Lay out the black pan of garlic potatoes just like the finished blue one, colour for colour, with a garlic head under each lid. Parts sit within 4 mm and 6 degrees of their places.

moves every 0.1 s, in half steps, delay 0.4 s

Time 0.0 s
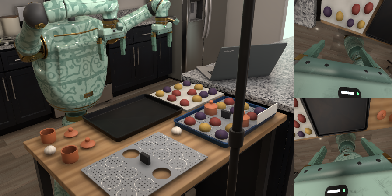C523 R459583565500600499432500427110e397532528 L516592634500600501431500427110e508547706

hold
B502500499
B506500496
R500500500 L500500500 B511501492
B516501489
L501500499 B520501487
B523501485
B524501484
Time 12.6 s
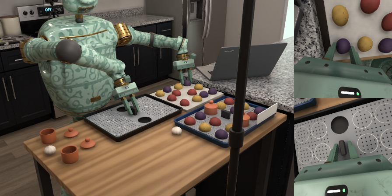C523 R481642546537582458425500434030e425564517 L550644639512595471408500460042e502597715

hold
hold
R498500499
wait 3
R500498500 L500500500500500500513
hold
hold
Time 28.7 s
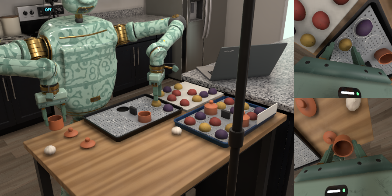C523 R409631512500600499413499450057e342563500 L509636576500600501470501405053e537560641

R580502573 L542500553500518500500
R580504573 L540502551500520500500
R580506573 L539506550500518500500
R581510571 L538508547500516500500
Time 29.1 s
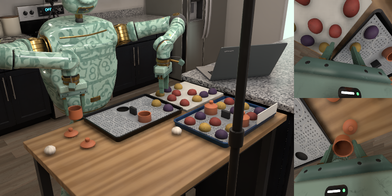C523 R426629527499600499413499450057e366560495 L517632586501600501457501410053e538562656

R581512571 L534510543501514498500
R578514571 L528512535501514498500
R575516569 L520514526500510500500
R571520562 L514514518500506500500
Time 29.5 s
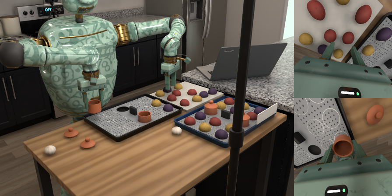C523 R443630542499600499413499450057e392560498 L526633597500600500445500416053e537566669

R556522549 L505510510
R539520534
R521512518
hold
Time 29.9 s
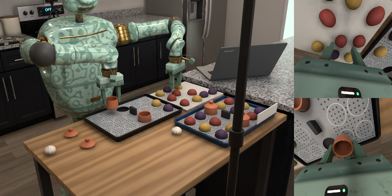C523 R459633557499600499413499450057e413564507 L532636603500600500438500422053e535569676

L500498500
hold
hold
hold
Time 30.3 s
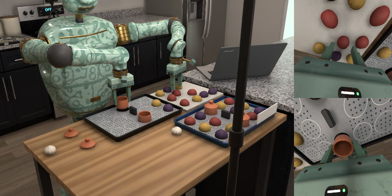C523 R466637563500600500413500450057e419566511 L532637604500600500437500422053e535569676

R500512500 L500518500
R498524499 L500538500
R500526500 L497544500
R500520500 L497534500e502504494
R499512502 L499518502
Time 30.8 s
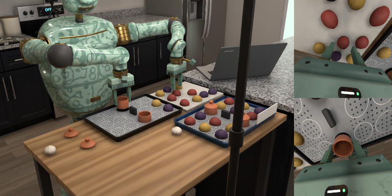C523 R466637563500600500413500450057e419566511 L532637604500600500437500422053e535570675

L500504500
hold
hold
R500500500500500500510 L499500502500500500489
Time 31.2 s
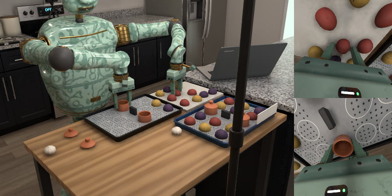C523 R467642563500600500413500450057e419569511 L532646604500600501437500422053e536571674

hold
hold
L500498500
L500498500500500500497
hold
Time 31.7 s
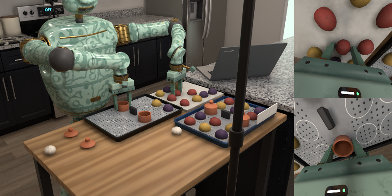C523 R467642563500600500413500450067e419570511 L532646604500600500437500422045e536571674

hold
R497474500 L499488502
R497450497 L497476500
R488432484 L490466496
R474428466 L483460493500502500500
R455444442 L466462484500504500500
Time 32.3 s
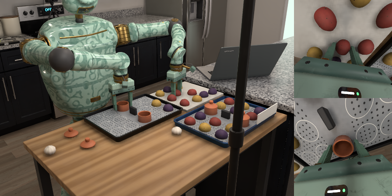C523 R467642563500600500413500450067e419568511 L532646604500600500437500422045e536571674

R441468422 L452468479500504500500
R435484411e402494454 L443478474500504500500
R435492408 L440484471500506500500
R433498409 L437492471502506501500
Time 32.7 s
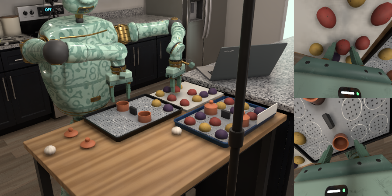C523 R463628558501600500413500450067e410559506 L530638603500600500437500423045e536568673

R435502411 L437498474500506500500
R433504409 L437502474500506500500
R433506409 L439504473499504502500
R433510409 L439508473499504502500
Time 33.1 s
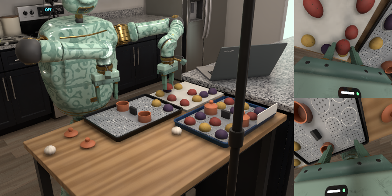C523 R451625541501600500413501450067e393558499 L519634598500600500434500425045e537566668

R435512408 L442510475500506500500
R435512408497500500500 L450512478
R433514409 L458514481499504502500
R435518411 L469516486
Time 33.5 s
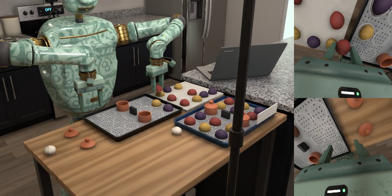C523 R435626520501600500413501450067e365559495 L504635592501600501431501427045e538563652

R435522411 L480516493
R438526413 L490510496
R442530420 L496502499
R455532439
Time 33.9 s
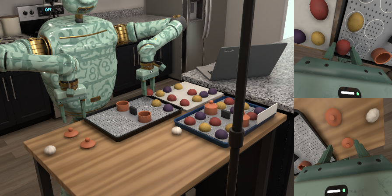C523 R422628501501600500413501450067e348563498 L494638588501600501429501430045e537563641

R468532458
R484520478
hold
hold
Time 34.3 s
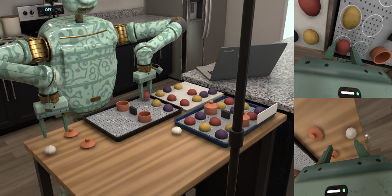C523 R409634483501600500413501450067e339567500 L492640587500600501429501430045e537564640

R499500502
hold
hold
R499516502500500500489 L500510503500502500500
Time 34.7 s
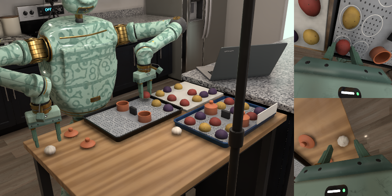C523 R407637479501600500413501450067e338568501 L492640587500600500429500430045e537564640

R499532502 L500522503
R500536500 L500524500
R500530500 L500518500
R500516500 L499510502
R499504502
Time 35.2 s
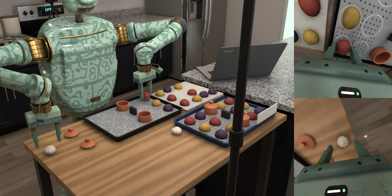C523 R406640479501600500413500450056e339569500 L492641587500600500428500430045e537565640

hold
hold
R500498500500500500481 L500500500500500500507
hold
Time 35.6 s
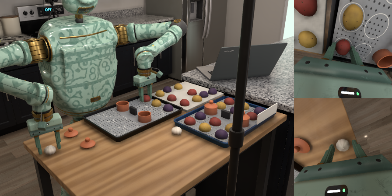C523 R407645479501600500413500450056e340570500 L492645587500600501428501431045e538567639

hold
hold
hold
R499500502500500500496
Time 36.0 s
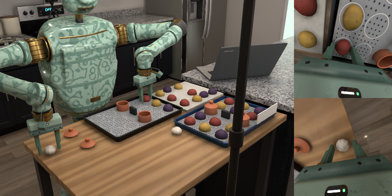C523 R407645479501600500413500450042e340570500 L492645587500600500428500431052e538567639

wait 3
R513486509 L499486502500500500503
R531472519e522478493 L502472501
R556464536e544478486 L510460501
R576468550e561480482 L521456503
R587474555 L541460504
R592476556 L557466505
